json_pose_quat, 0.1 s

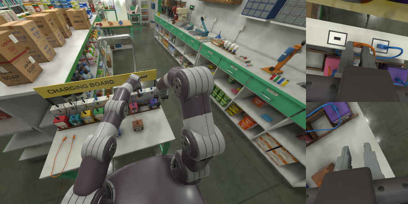R 501 -225 230, 33 -12 -94, -34 -94 0, 26. L 699 -65 193, 52 0 -86, -1 -100 0, 16. Base. Camera 20 -24 784, 64 -19 -75, -29 -96 0
{"right": {"position": [0.501, -0.225, 0.230], "rotation": [0.030, 0.969, -0.172, 0.177], "gripper": 0.026}, "left": {"position": [0.699, -0.065, 0.193], "rotation": [0.000, -0.963, 0.004, -0.268], "gripper": 0.016}, "base": [0.000, 0.000, 0.000]}

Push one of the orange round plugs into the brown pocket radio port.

{"left": {"position": [0.699, -0.052, 0.190], "rotation": [-0.001, -0.963, 0.004, -0.269], "gripper": 0.000}}
